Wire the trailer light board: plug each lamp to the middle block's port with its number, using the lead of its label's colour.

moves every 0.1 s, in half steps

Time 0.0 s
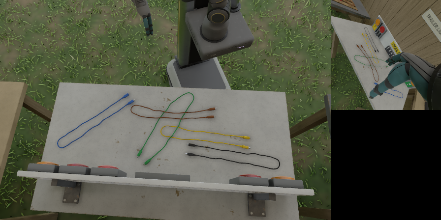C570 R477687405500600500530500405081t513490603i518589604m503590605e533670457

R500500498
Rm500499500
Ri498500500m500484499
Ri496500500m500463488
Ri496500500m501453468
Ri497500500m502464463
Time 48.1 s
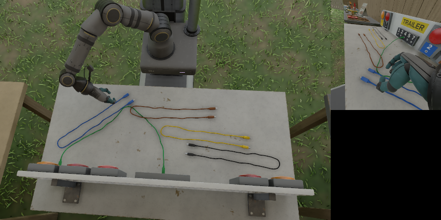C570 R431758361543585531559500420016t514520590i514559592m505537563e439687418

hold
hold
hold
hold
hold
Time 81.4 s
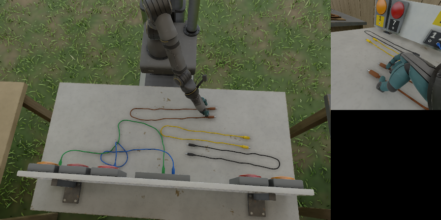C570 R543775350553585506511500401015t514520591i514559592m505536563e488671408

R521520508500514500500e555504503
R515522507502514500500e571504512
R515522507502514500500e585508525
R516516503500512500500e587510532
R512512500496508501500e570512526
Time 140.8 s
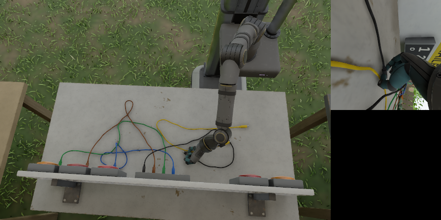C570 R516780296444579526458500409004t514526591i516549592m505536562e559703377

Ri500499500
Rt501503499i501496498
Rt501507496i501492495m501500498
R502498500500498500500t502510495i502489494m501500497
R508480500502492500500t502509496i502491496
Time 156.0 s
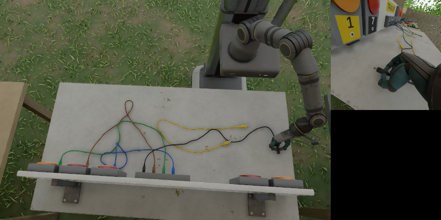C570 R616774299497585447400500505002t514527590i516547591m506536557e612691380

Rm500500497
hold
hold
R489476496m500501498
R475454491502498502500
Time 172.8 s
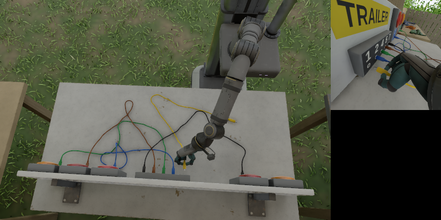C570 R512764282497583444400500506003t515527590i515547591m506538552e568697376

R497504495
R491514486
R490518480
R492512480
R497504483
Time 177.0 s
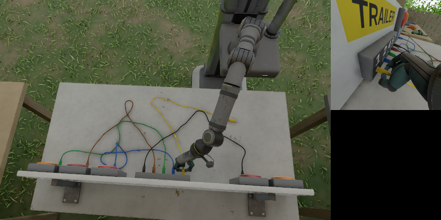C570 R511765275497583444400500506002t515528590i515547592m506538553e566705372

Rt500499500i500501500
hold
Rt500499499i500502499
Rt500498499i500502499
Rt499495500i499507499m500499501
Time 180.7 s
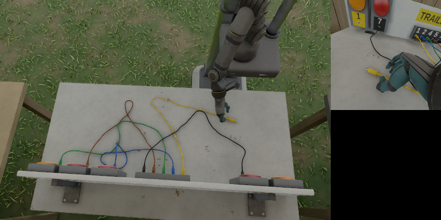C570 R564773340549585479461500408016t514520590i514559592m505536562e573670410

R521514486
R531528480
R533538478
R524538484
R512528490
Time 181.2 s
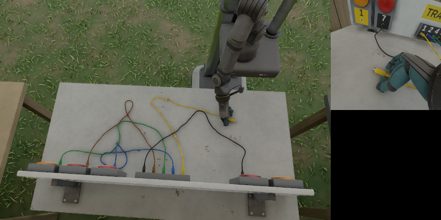C570 R569779336549585479461500408016t514520590i514559592m505536562e571672405

R503514496
R500506498
hold
Rm501500501
hold
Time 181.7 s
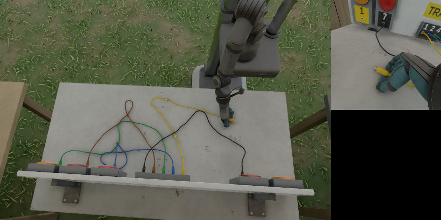C570 R570780336549585479461500408015t514520590i514559591m505536562e570673404

hold
Ri500501500m500501500
Rt500503500i500498500
R500502500t501505500i501495500
hold
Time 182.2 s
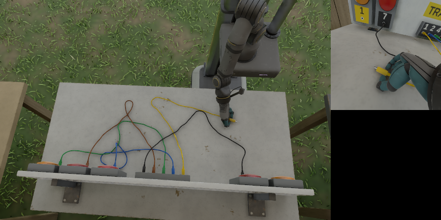C570 R570781336549585479461500408012t515522590i515556591m506537562e570673404

Ri500496500
Ri500496500
Rt499502500i500496500
Rt499502500i500496500
Rt499503500i500496500
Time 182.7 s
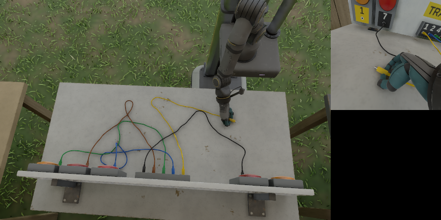C570 R570781336549585479461500408006t515526590i515550591m506537562e570673404

Rt500503500i501496500
Rt499498500i500498500
Rt500505498i501495498m500499499
Rt501511495i502490494m500500497
Rt502516492i503487491
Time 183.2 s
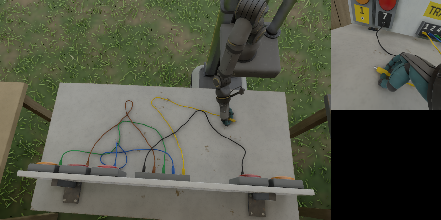C570 R570781336549585479461500408002t515527590i516547591m506537560e570673404

Rt501513494i502489493m500500497
Rt500510496i501491495m500500497
Rt500506498i501494498
Rm500500497
hold
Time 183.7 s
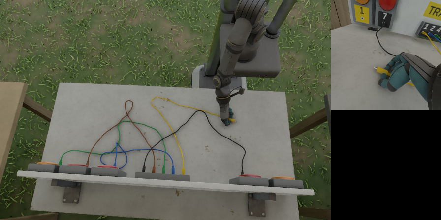C570 R570781336549585479461500408002t515528590i516548591m506537556e570673404

Rt501509496i502492495m500500498
R500500498t501510495i502490494m500500498
R501494496t501509496i501491495m500500498
R504474489502502502500t501507497i500493496m500500498
R509446475505508507500m500501498
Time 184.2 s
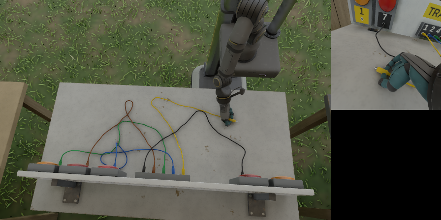C570 R570779335548585479460500408002t515528590i515548591m506537553e571673404

R522422449509520514500
R536408424514530521500
R546410403519540526500
R554416393521546527500
R559430390524552523500t501508497e502514451
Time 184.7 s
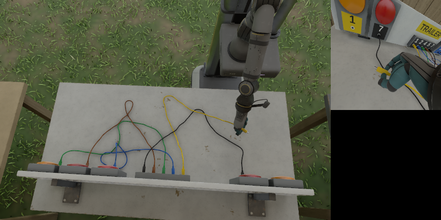C570 R578761317528594481438502422003t515528590i515548591m506538552e583668410

R563444390523556519500t501509496i502491495e492530419
R564460395518560514500t501511495i502490494
R565476401511564508500t502513494i502488493
R565492411498566502500t502514493i502487491
R561506421486566497500t503515492i502485490
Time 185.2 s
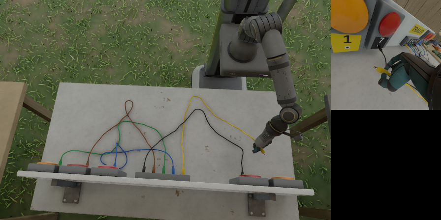C570 R592755295513597480410504457002t515528590i516547591m506538552e583678389

R554518433475564495500
R551526441464560495500i503486491
R543534448456556497500
R537538448453550501500
R526536450463538503500
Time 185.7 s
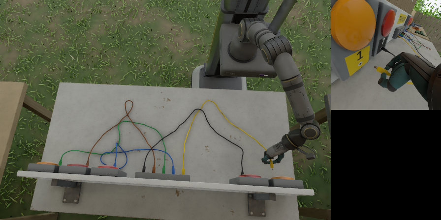C570 R602761282501587451400500498002t515528590i516547591m506538552e595692375

R517530455475524501500
R506518469485512501500
hold
Rt502514493i503487492
Rt501509496i502491495
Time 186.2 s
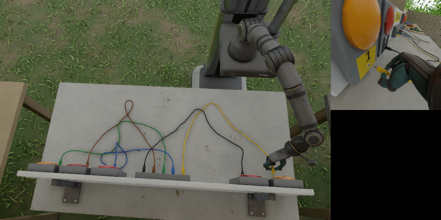C570 R603764276496583444400500506002t515528590i516547591m506538552e600700370

Rt500506498i501494497
Rt501506498
Ri499493496
hold
hold
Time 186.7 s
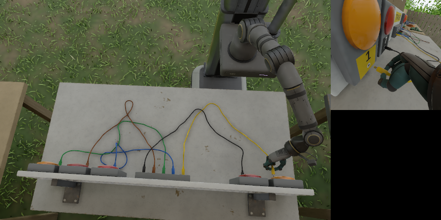C570 R603764276497583444400500506003t515527590i515548591m506538552e600700370

hold
R489506492
R485514483
R484514478
R492508480
R497500485
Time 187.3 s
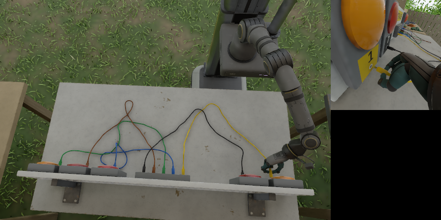C570 R601766273497583444400500506003t515527590i515548591m506538552e600703369

R498498487
R500496488
R500494490
R502494492t501508497
Rt502510496i502491495
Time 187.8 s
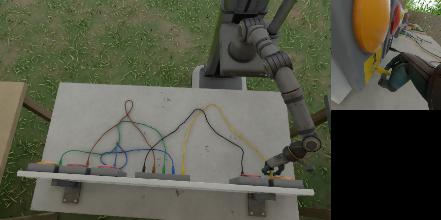C570 R602765271497583444400500506003t514528590i515548591m506538552e601706368

Rt503511495i502490494
Rt503513494i502488493
Rt503514493i502486491
Rt504518490i503483488
Rt505521486i504480484
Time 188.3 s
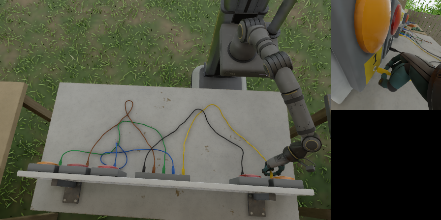C570 R602765271497583444400500506002t514528590i516547591m506538552e601706368

R499498496t505522486
R499498494t505523485i505479484
R500498490
R499498485
R499496484
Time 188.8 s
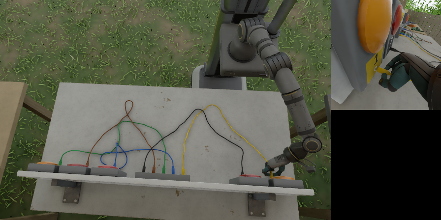C570 R602765271497583444400500506001t514529590i515548591m506538552e601707367

R499498484
R500498482
R500498482
R500498482
hold
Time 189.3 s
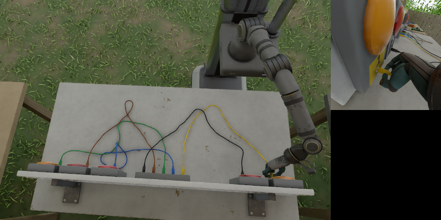C570 R602765269496583444400500506001t512529589i515548591m506538552e602710366

R500500488
hold
hold
hold
R499498496
R498498502
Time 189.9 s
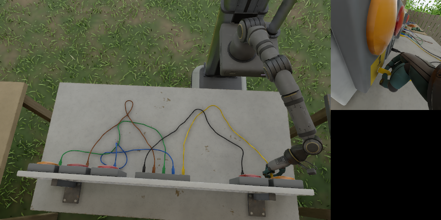C570 R602765269496583444400500506001t512529589i515548591m506538552e602710366

R497498504
R497498505
hold
Rt504522484
Rt503519488i504481487
Rt502516491i503485490
Rt503517490i504484489
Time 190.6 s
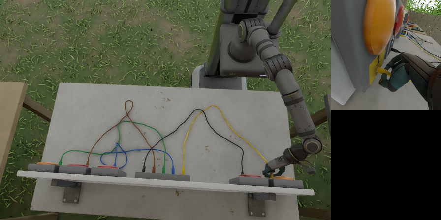C570 R602765269496583444400500506002t514529590i515547592m506538552e601708367

Rt502514492i503486491
Rt501505498i501495498
Rt500499500i501500500
Rt500499500i500501500
Rt500499499i499502499
Rt500499499i499502499
Rt500495500i499506500m500499502
Rt500489500i499512500m500499505
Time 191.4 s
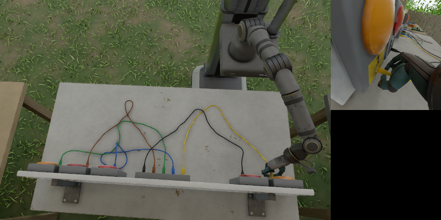C570 R602765270496583444400500506009t513523590i515553592m506537553e601708367

Rt499487501i498514500m500498506
Rt500491500m500499506
Rt500496500m500500505
hold
hold
Rt500501500m499500502
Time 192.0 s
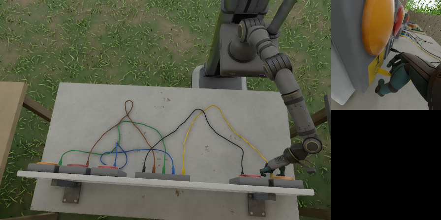C570 R602765270497583444400500506026t513513590i513565592m506536561e601708367

R499496504m499500503
R499478516
R500456533502498498500
R501426555506494499500
R502408572510488500500m500500499
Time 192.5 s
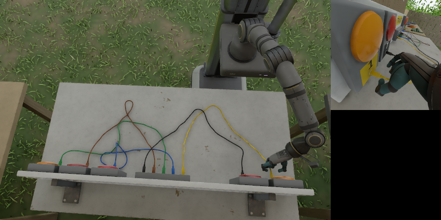C570 R602757276498584445400500504025t513513590i513565592m505536564e599700370

R503398586514484501500
R502398592518480500500
R503400596520478500500
R503404595520478502500
R504420580516482501500
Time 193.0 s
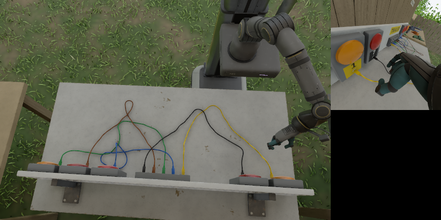C570 R603736296505590456401500489025t513514590i513565592m505536563e593678388

R504440560512488500500
R501466533
hold
hold
hold
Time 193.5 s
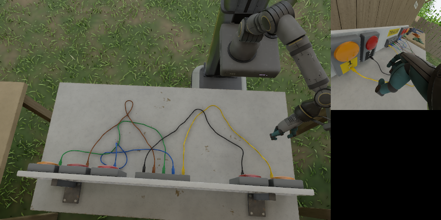C570 R604730302506591460401500485025t513514590i513565592m505536563e592673396

hold
hold
hold
hold
hold
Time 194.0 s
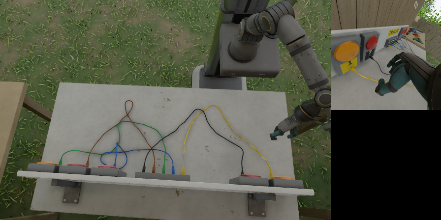C570 R604730302506591460401500485025t513514590i513565592m505536563e592673396

done
